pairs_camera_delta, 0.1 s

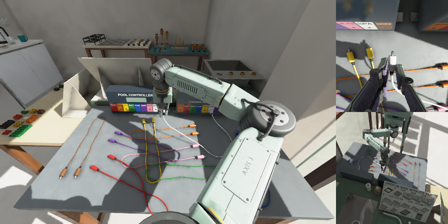R -23 1 670, 1 64 77, 100 1 -2, 13. Base. Camera 516, 0 -78 -63

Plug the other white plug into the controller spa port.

position x=-42 y=-3 z=+24 rotation rx=+0.4 ry=-0.4 rz=+0.0 grip=-13 | base forward=+0 left=+0 turn_left=+0.0
